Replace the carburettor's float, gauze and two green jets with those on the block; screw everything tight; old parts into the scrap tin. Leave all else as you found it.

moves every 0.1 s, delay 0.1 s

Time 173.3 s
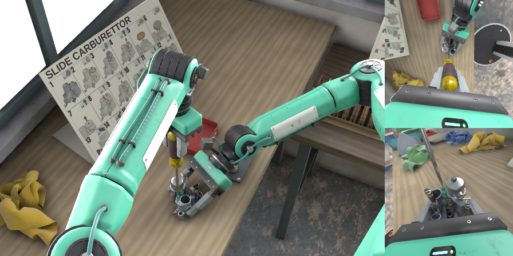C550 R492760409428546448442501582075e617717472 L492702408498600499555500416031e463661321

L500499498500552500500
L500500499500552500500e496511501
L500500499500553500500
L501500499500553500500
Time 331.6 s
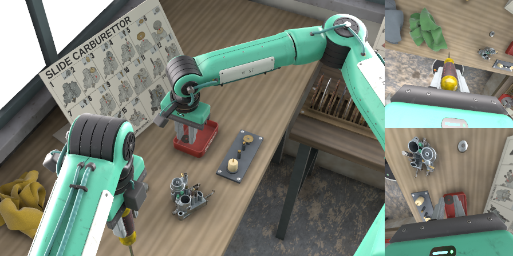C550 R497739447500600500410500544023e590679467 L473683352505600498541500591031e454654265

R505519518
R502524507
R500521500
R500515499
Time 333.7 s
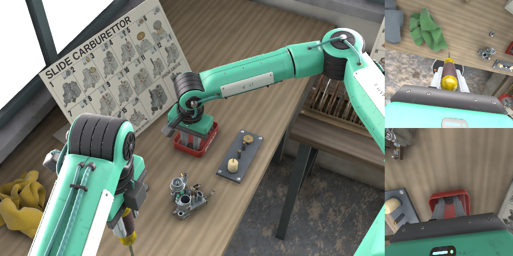C550 R499762455500600500411500545023e591691469 L473683352505600498541500591031e454654265

hold
hold
R501499499
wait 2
R501486499501500500512
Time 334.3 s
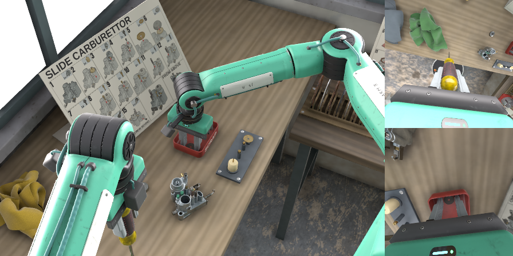C550 R499762455500600500411500545030e591691469 L473683352505600498541500591031e454654265

R501471499e501486499
R501459499e501480498
R501455497e499479497
R498460487500503500500
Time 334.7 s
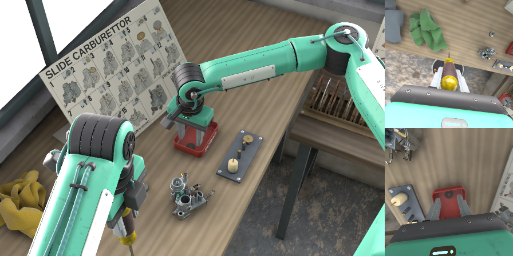C550 R499750455500600501411499545042e592683468 L473683352505600498541500591031e454654265

R495469475500506500500
R493482463499509500500
R492493455500511500500
R491499450500512500500
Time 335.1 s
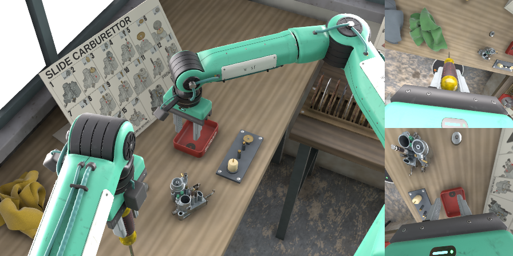C550 R497739443500600500416500554042e586678466 L473683352505600498541500591031e454654265

R491500450500512500500
R492499453500512500500e475493487
R493499457499511500500e477493487
R495503467499508500500
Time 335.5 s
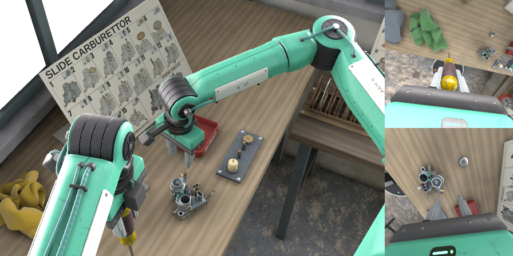C550 R492739422500600501427499568042e576675461 L473683352505600498541500591031e454654265

R497507479500505500500
R499506491
R501502497500501501500
hold
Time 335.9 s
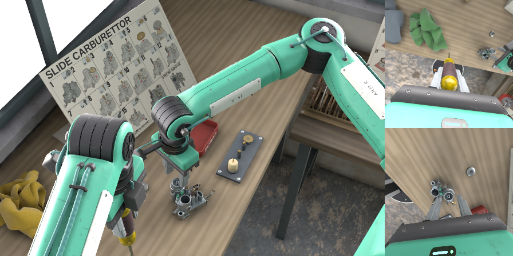C550 R491741414500600501431500573042e573676459 L473683352505600498541500591031e454654265

R501499500
hold
hold
R501508500
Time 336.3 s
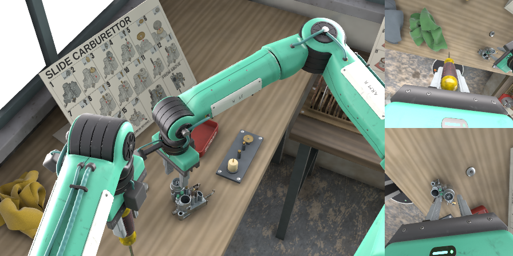C550 R491741414500600501432499573042e573676459 L473683352505600498541500591031e454654265

R502517500
R502516500
R501510500499500500500
R501505500
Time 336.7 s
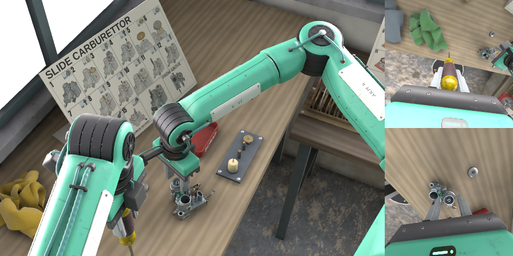C550 R491747414500600500432499573042e572679459 L473683352505600498541500591031e454654265

hold
hold
hold
R501499500500500500493
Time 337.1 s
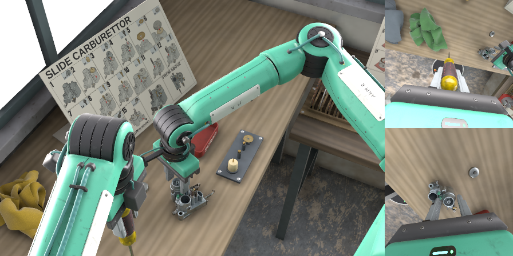C550 R491748414500600500432500573042e572679460 L473683352505600498541500591031e454654265

hold
R501499500500500500493
hold
R501499500501500500493
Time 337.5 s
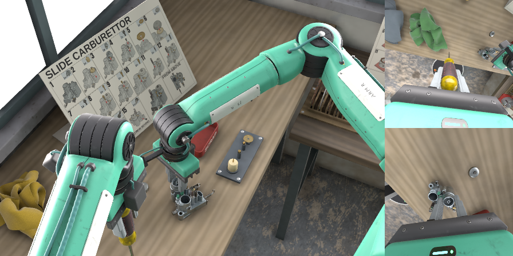C550 R491748415500600500432500573028e572679460 L473683352505600498541500591031e454654265

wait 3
R501499499500500500493
hold
hold
R501495500
R501492500
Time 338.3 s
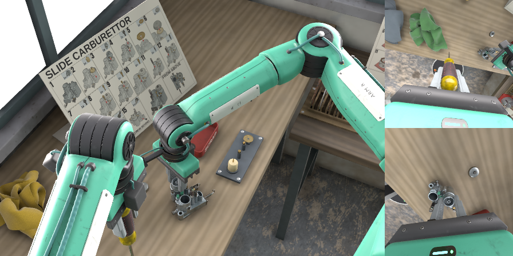C550 R491748415500600500432500573026e572679459 L473683352505600498541500591031e454654265

R501491500
R501490499
R501484499
R501478502
